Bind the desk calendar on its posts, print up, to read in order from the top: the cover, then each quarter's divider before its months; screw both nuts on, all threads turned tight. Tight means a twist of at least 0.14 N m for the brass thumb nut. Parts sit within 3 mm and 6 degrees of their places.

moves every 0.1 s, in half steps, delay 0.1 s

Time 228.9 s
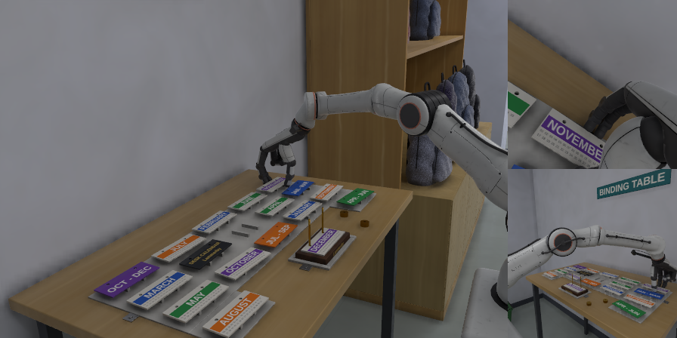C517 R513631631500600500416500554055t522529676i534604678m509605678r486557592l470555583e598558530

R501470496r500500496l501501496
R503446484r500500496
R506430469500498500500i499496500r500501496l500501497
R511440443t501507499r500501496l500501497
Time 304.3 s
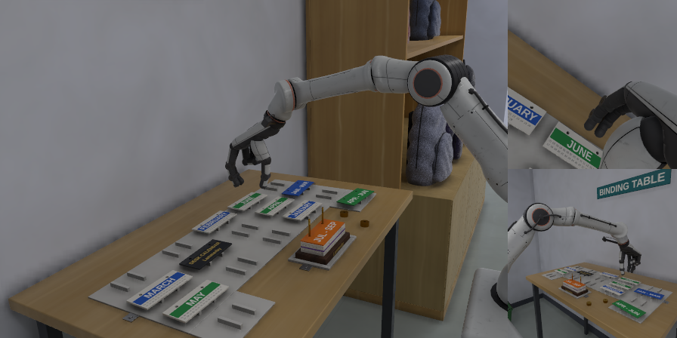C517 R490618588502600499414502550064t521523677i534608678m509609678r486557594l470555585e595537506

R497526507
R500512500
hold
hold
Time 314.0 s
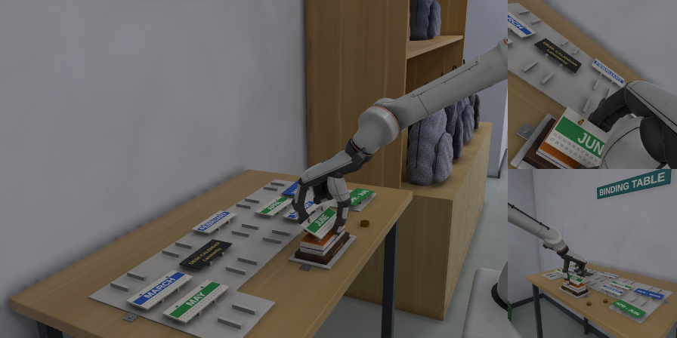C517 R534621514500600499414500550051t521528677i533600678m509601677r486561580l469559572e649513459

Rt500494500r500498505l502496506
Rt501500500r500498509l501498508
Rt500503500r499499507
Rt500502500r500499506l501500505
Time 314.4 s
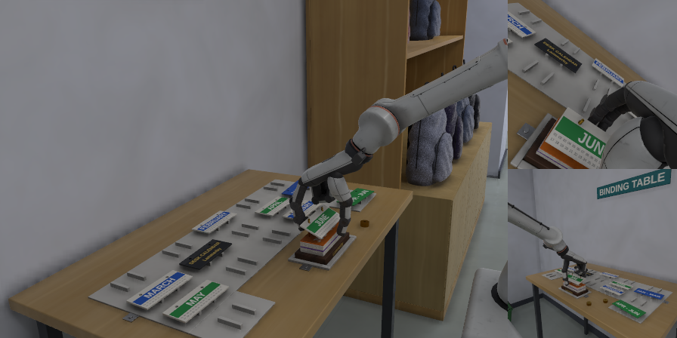C517 R534621514500600499414500550073t521518677i533612678m509613678r486558587l470555579e649513459

Rl501500502
Rl501500502
Rr500500501l500500501
hold
R502496500
R502488500
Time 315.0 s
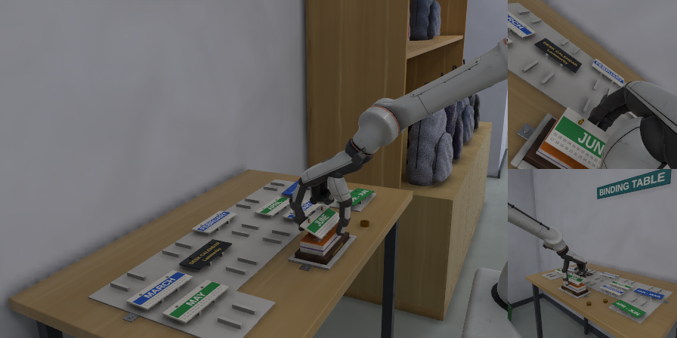C517 R534621514500600499414500550072t521520677i533613678m509613678r486557594l470556585e649513459

R502476500
R500458500
R502444498
R516452491
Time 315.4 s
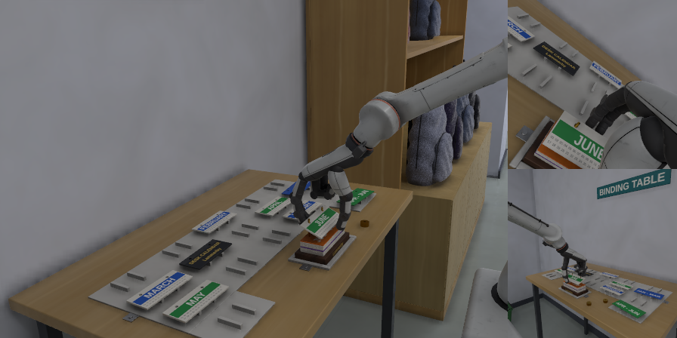C517 R534616514500600499414500551072t521520677i533613678m509613678r486557594l470556585e652514457

R532470484
R532488484
R523498488
hold
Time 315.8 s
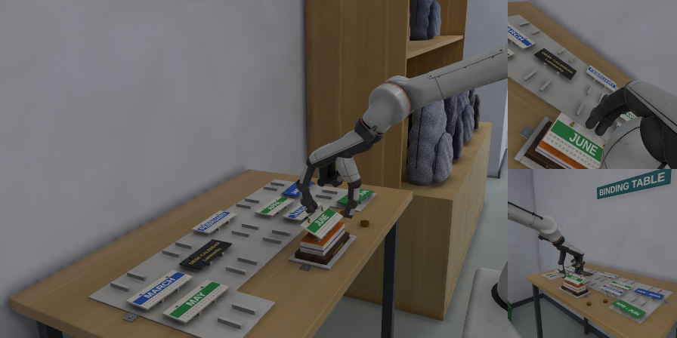C517 R539609511499600499414499551072t521520677i533613678m509613678r486557594l470556585e659516453

R502500498
hold
hold
hold
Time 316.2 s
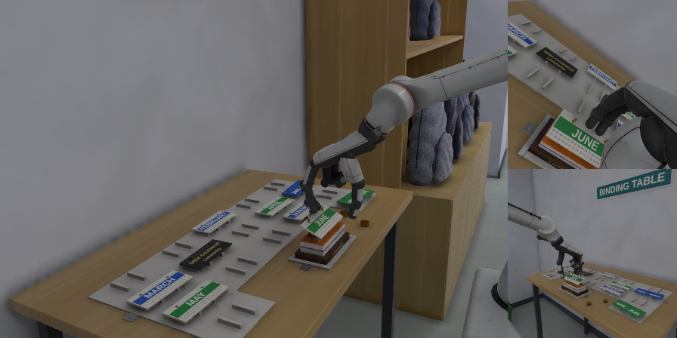C517 R541609510500600499414500551072t521520677i533613678m509613678r486557594l470556585e661516453

R502504500
R502508500
R500510500
R500510502
R500510500
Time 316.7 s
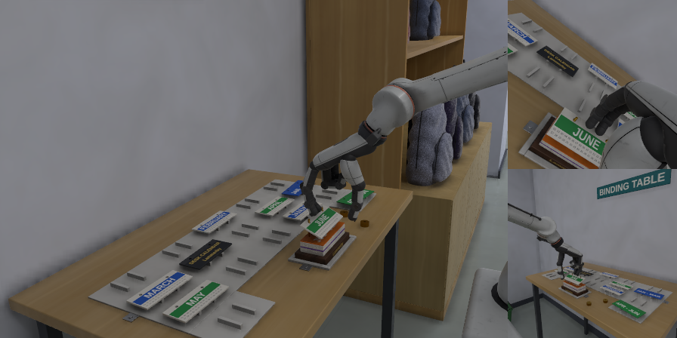C517 R541610510500600499414500550072t521520677i533613678m509613678r486557594l470556585e660516453

R502510500
R500510500
R500510500
R502512500
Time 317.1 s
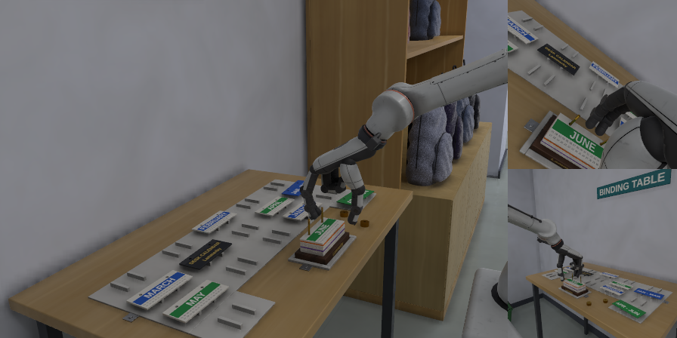C517 R541613510500600499414500551072t521520677i533613678m509613678r486557594l470556585e659516453

R502512500
R500510502
R500510500
R502510500
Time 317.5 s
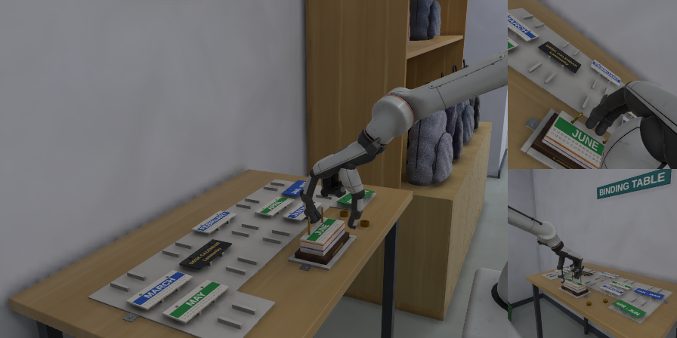C517 R541615510500600499414500550072t521520677i533613678m509613678r486557594l470556585e658515454

R502510500
R500510502
R500510500
hold
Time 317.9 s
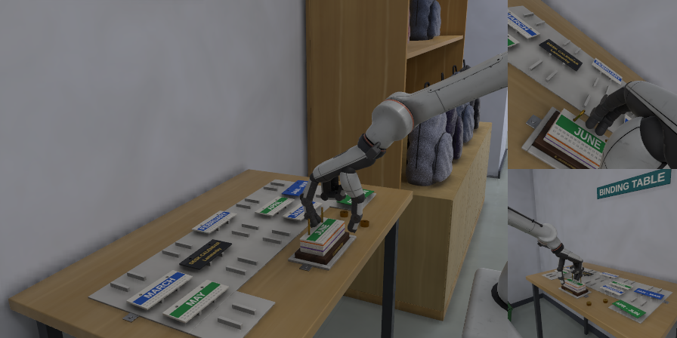C517 R541618510500600499414500550072t521520677i533613678m509613678r486557594l470556585e657515454

hold
hold
R502488500t500501500m500499500
R500472500t500505500i500498500m500498500r500500498l501500499
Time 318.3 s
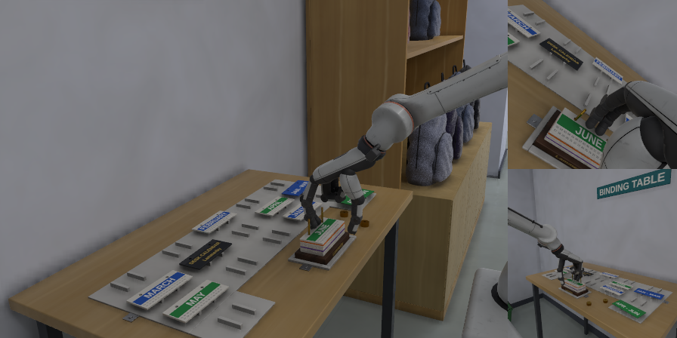C517 R541618510500600499414500550072t521520677i533613678m509613678r486557594l470556585e657515455

R496448497t500502500r499500500l501500500
R485432491t500502500i500499500
R458444474t500505499i500497500m500497499r500501498l500500498
R433468457t500501500i501500500m500499500r501500500l500500501
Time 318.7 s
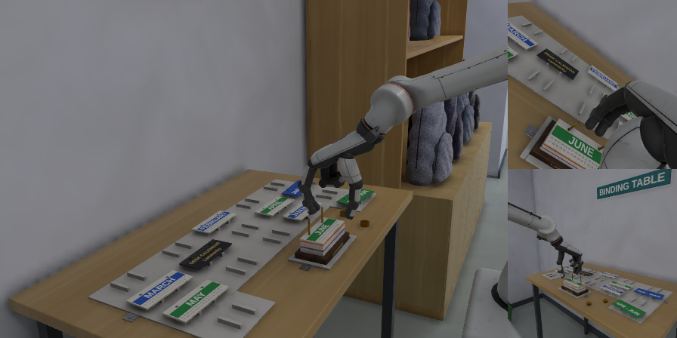C517 R538607509499600499414500551067t521523677i533611678m509611678r485557594l470556584e660516453

R419490446t500504500i500498500m500498500r500500499l500500499
R415496443t500499500i500499500r500500502l500500501
R415500443t500499500
R417502443r500500501
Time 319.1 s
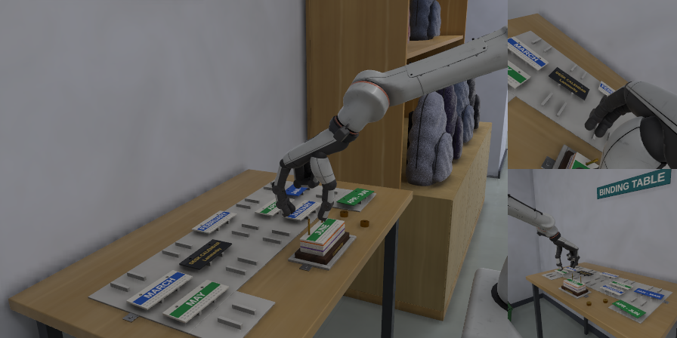C517 R521604496500600500414500551062t521525676i533609678m509609678r486557593l470556584e651514461

R417504445500502502500
R415506445
R417512445
R419514446
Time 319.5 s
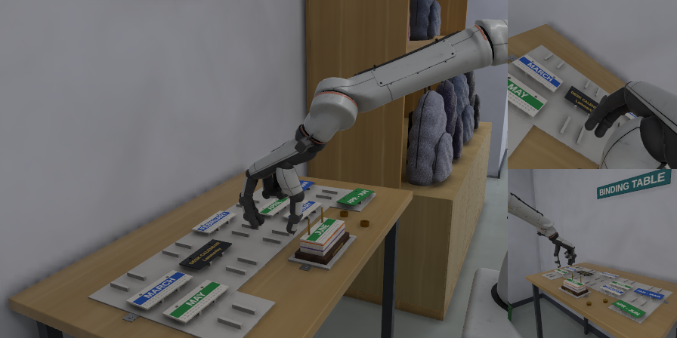C517 R502605484501600500414500552063t521524676i533609678m509609678r486557594l469556584e635513464

R417516445
R419516446
R419518446
R418520448500500502500
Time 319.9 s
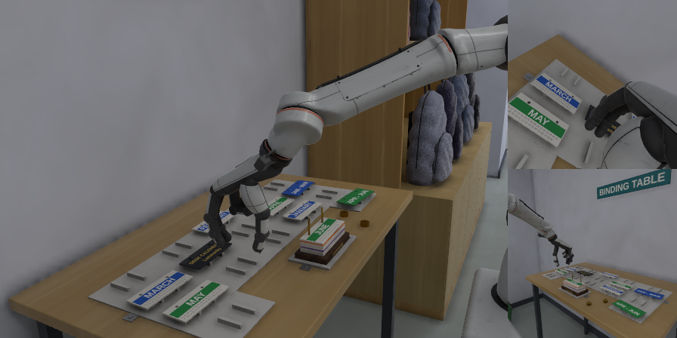C517 R484609471501600500414501552063t521524676i533609678m509609678r486557594l469556584e617516463

R422528450
R429534454
R446542465
R463546479
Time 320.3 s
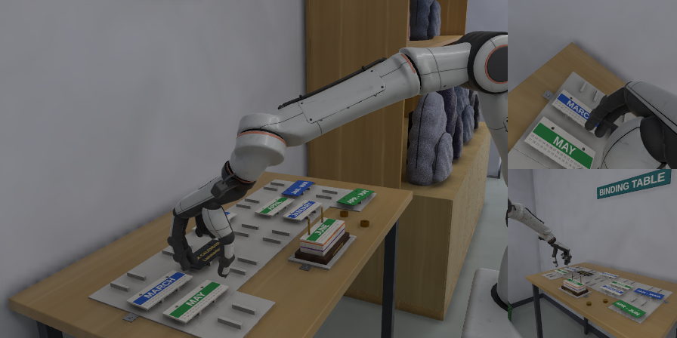C517 R468616459501600500414501552063t521524676i533609678m509609678r486557594l469556584e599522459

R482538488
R496524497
R502508502
hold
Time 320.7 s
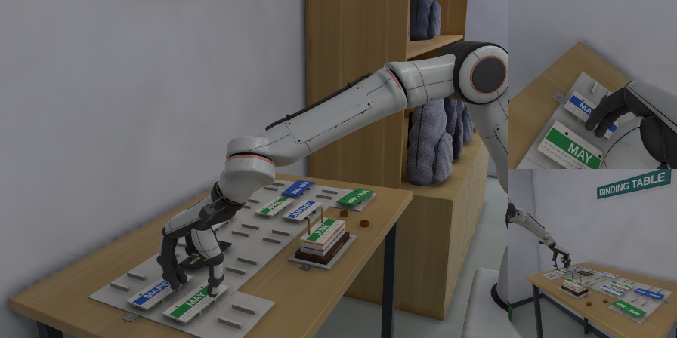C517 R464624457500600500414500552063t521524676i533609678m509609678r486557594l469556584e592526458

hold
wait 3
R504496501
hold
hold
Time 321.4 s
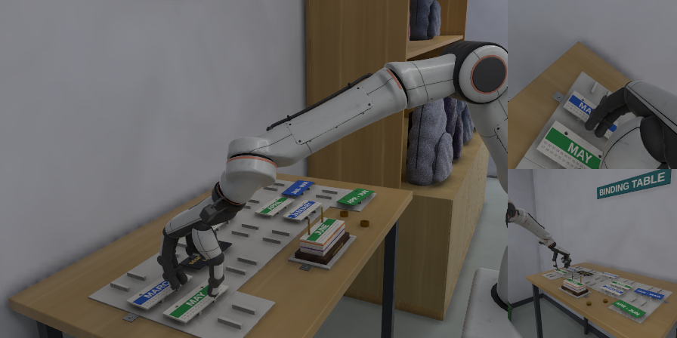C517 R464624457500600500414500552063t521524676i533609678m509609678r486557594l469556584e593526458

hold
R504506501500502500500
R504516501
R502526500
R502530500
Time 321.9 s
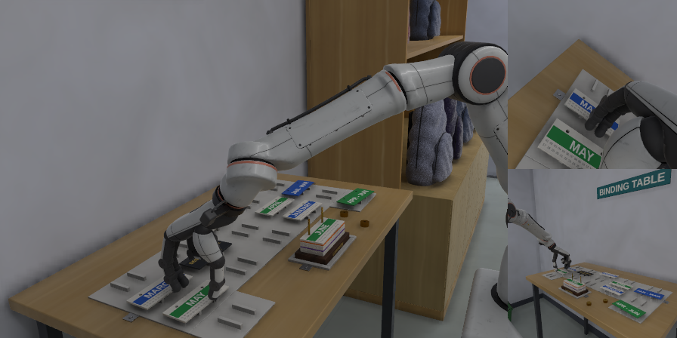C517 R464626457500600500415500552063t521524676i533609678m509609678r486557594l469556584e592526458

R502524500
R502512500
hold
R504500501
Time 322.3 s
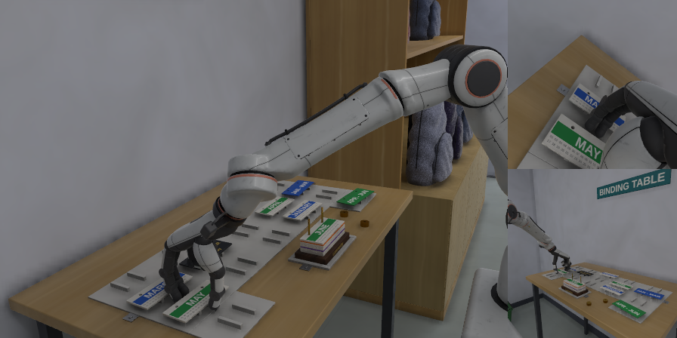C517 R464631457500600500415500552063t521524676i533609678m509609678r486557594l469556584e590528457

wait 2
Rt500502500i500498500m500497500
Rt500505500i500495500m500495500
hold
Rt500504500i500496500m500495500
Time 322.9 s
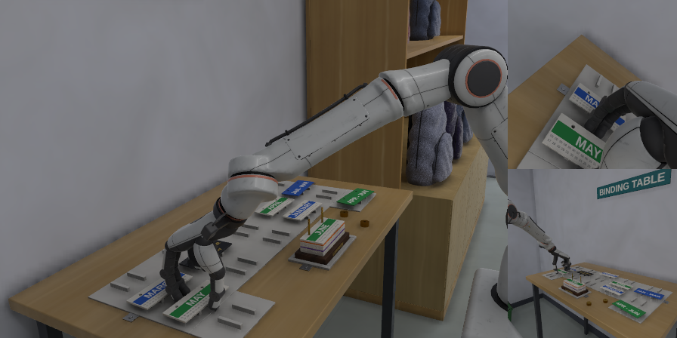C517 R464631457500600500415500552057t521527676i533606678m509605678r486557594l469556584e590528457

Rt500499500i501500500m499500500
Rt500503500i500499500m500499500r500500499
Rt500507499i500498500m500498499r500500496l501501496
Ri499497500m500497499
R502496500t500508499i500496499m500495499r500500496
R502484500i500495499r500500496l501501497
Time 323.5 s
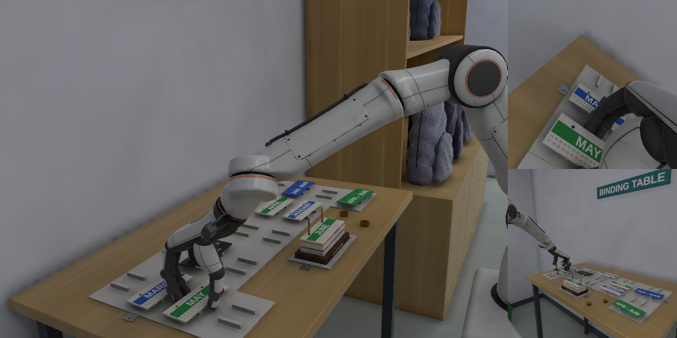C517 R464631457500600500415500552055t521528676i534605678m509604678r486557591l470556581e590528457

R504470501r500500496l501501497
R513446509r500501496l501501497
R525430517r500501496l500501497
R548436536
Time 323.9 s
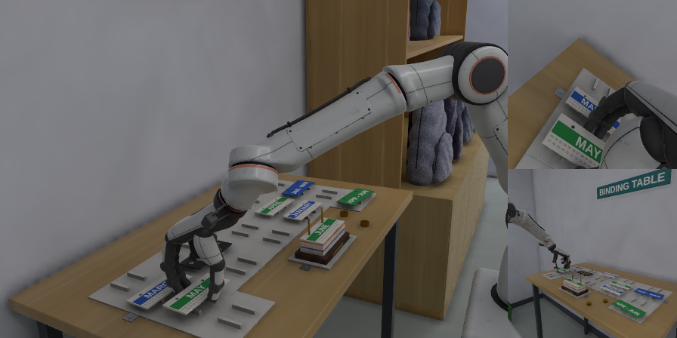C517 R465625458500600500415500552054t521528677i534604678m509603678r486557586l470558578e593526458

R569456552i499497500r499501496l500501497
R580466560500498498500
R580468560t501508499r499501497l500501497
R582472561
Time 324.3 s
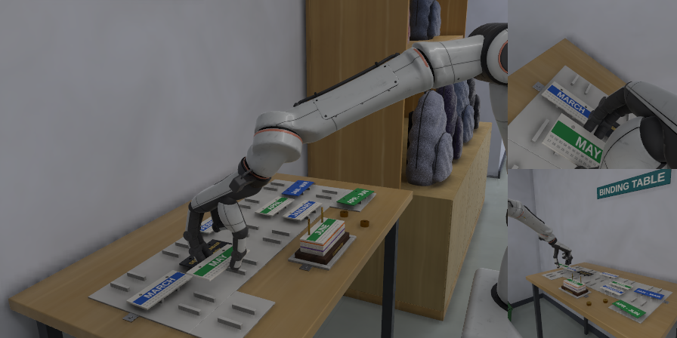C517 R478614468500600500414500552054t521528677i534604678m509603678r486558582l470559574e608518462

R584472563r500502498
R584472563
R582474563
R584482563500498498500
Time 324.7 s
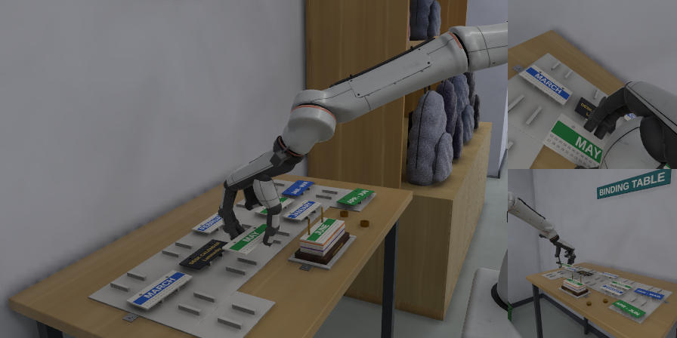C517 R495608482499600500414500552054t522528677i533604678m509603678r486560580l469560572e625514465

R586492563
R585500565
R583506565
R583510565
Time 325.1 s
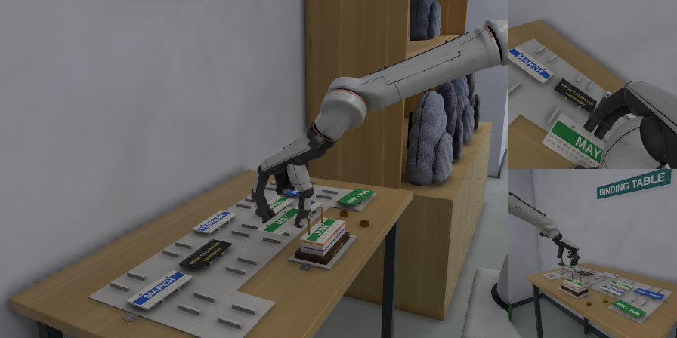C517 R512606496499600500414500551054t522528677i533604678m509603678r486560580l469560572e641513463

R582510563
R569508554503500496500
R558508546503498496500
R541504530
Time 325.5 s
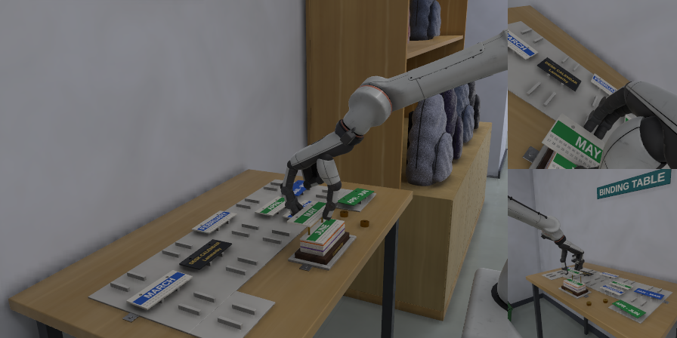C517 R529608509500600500414500550054t522528677i533604678m509603678r486560580l469560572e652514459

R525502519
R511500508
hold
hold
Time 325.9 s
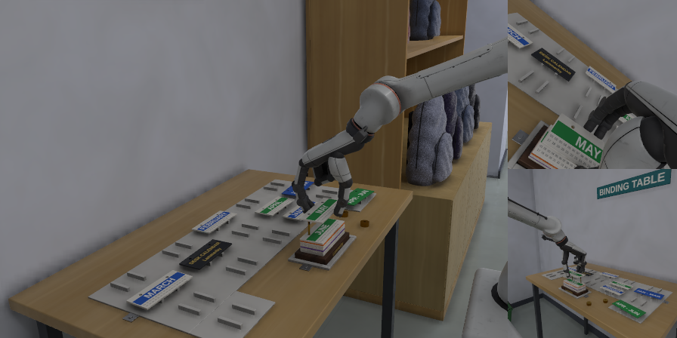C517 R535609514501600501413500550054t522528677i533604678m509603678r486560580l469560572e654514456

hold
hold
hold
R498500500
hold
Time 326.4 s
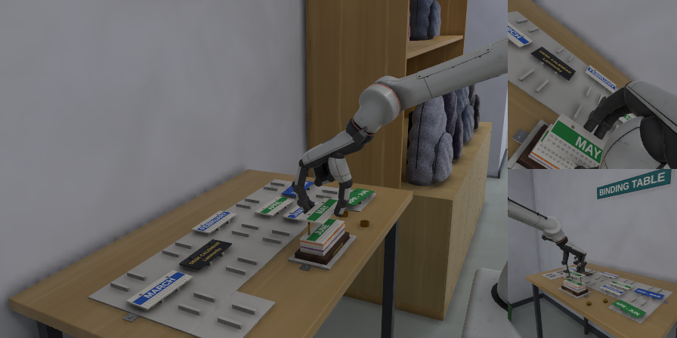C517 R535609514501600501413501550054t522528677i533604678m509603678r486560580l469560572e654514456

Rt499507499r500501499
hold
hold
R502500500500500502500
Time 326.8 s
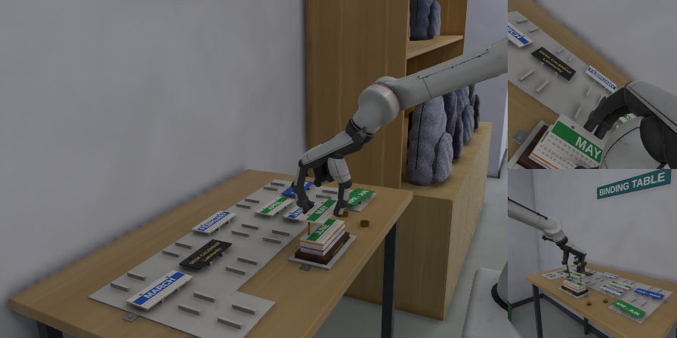C517 R535609514501600501413501550054t521528677i533604678m509603678r486561579l469560572e654514457

R502502502497498504500
R502504502497498504500
R502508500
R502510498
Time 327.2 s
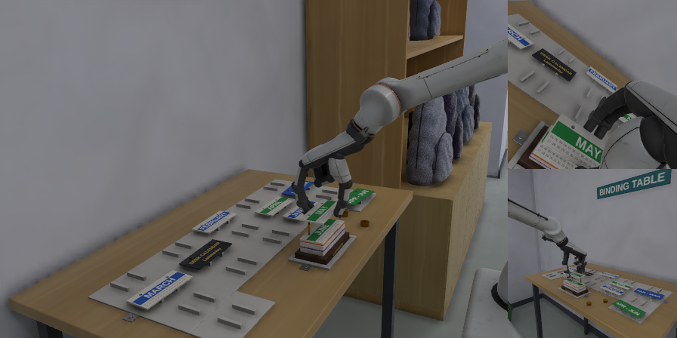C517 R535610514500600500413500549054t521528677i533604678m509604678r486561579l469560572e654514456

R502508500
R500508502
R500508500
R502506500
